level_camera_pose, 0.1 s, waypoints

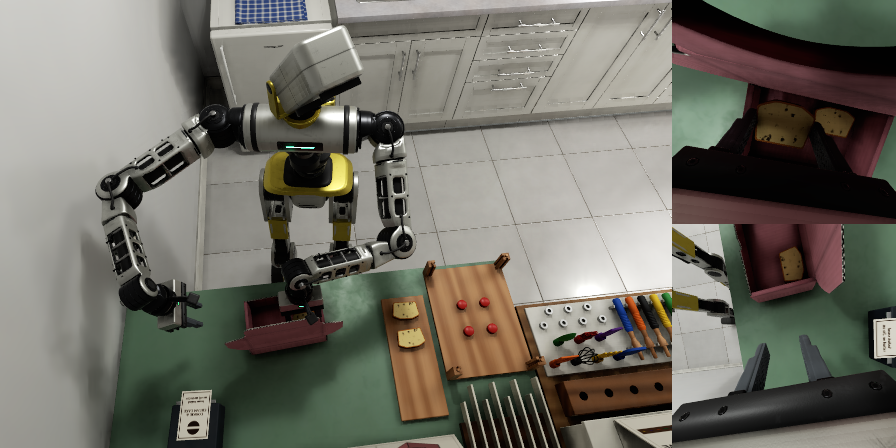R -344 1083 340, 34 94 6, 19 0 -98, 40. L -74 1168 352, 5 97 -25, -98 0 -19, 68. Base. Camera 1266, 1 87 49, 100 -1 0
R414771335534594506519500402040 L482792338505597475402500481068 B500500500

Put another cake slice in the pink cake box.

L480793338504597474402500482067
